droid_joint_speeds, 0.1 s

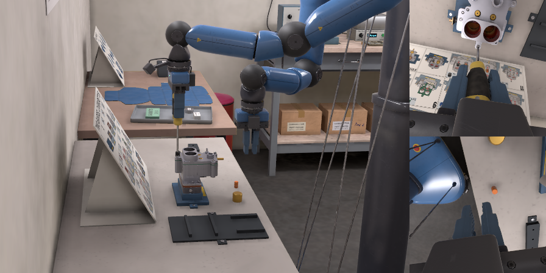R joints -25 -2 105 0 -103 -45, 388 -72 132, 0 -1 -100, 94 -33 0, 14. L joints -32 50 47 0 -97 -164, 608 -116 260, 0 0 -100, 28 96 0, 29. Torso joints 840. Base. Camera 1352 1521 746, -43 -85 -30, -89 45 2

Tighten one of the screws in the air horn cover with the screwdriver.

[0.00, -0.01, 0.01, 0.00, 0.00, 0.00, 0.85, 0.00, -0.01, 0.11, 0.00, -0.10, 0.70, 1.00, 0.000, 0.000, 0.000, 0.00]
